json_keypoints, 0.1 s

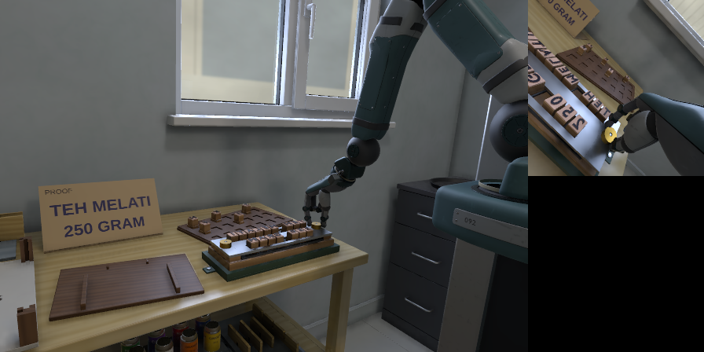R 94 -427 67, 0 1 -100, 4 -100 -1, 2, tips 2 35 125, 28 59 126, 7 44 70. Base. Camera 724 212 365, -56 -80 -20, -82 56 5
{"arm": {"points": [93.7, -428.2, 187.3, 93.2, -416.5, 67.3, 94.1, -438.4, 67.2], "thumb": [2.2, 35.0, 124.7], "index": [28.4, 59.4, 125.7], "middle": [6.8, 44.4, 70.2]}, "base": [0.0, 0.0, 0.000]}

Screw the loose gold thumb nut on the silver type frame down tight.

{"arm": {"points": [93.3, -428.2, 187.0, 93.0, -417.3, 67.1, 93.9, -437.4, 66.9], "thumb": [13.2, 41.0, 122.7], "index": [22.4, 51.4, 121.7], "middle": [6.8, 44.4, 70.3]}, "base": [-0.1, 0.0, 0.000]}
